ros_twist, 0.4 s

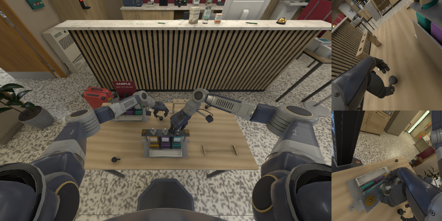R 404 -71 154, 0 1 -100, -51 86 1, 37, tips 15 21 125, 24 73 126, 6 73 126, -10 41 63, -22 40 55. L 581 36 53, 0 0 -100, -26 97 0, 48, tips 15 -15 124, 24 -78 126, 7 -78 126, -10 -40 66, -21 -39 59. Base. Head 0 52. Camera 110 -1 720, 61 0 -79, 0 -100 0

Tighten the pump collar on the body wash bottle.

right_twist: {linear: {x: 0.001, y: 0.001, z: 0.000}, angular: {x: -0.01, y: 0.00, z: 2.14}}
right_gripper: {position: 0.036}
right_thumb: {thumb_x: 0.000, thumb_y: 0.000, thumb_z: 0.000}
right_index: {index_x: 0.000, index_y: 0.000, index_z: 0.000}
right_middle: {middle_x: 0.000, middle_y: 0.000, middle_z: 0.000}
right_ring: {ring_x: 0.000, ring_y: 0.001, ring_z: 0.003}
right_little: {little_x: 0.000, little_y: 0.000, little_z: 0.004}
left_twist: {linear: {x: 0.001, y: 0.002, z: 0.000}, angular: {x: 0.00, y: 0.00, z: 0.00}}
left_gripper: {position: 0.048}
left_thumb: {thumb_x: 0.000, thumb_y: 0.000, thumb_z: 0.000}
left_index: {index_x: 0.000, index_y: 0.000, index_z: 0.000}
left_middle: {middle_x: 0.000, middle_y: 0.000, middle_z: 0.000}
left_ring: {ring_x: 0.000, ring_y: 0.000, ring_z: 0.000}
left_little: {little_x: 0.000, little_y: 0.000, little_z: 0.000}
cmd_vel: {linear: {x: 0.000, y: 0.000}, angular: {z: 0.000}}
head: {pan: 0.00, tilt: 0.00}
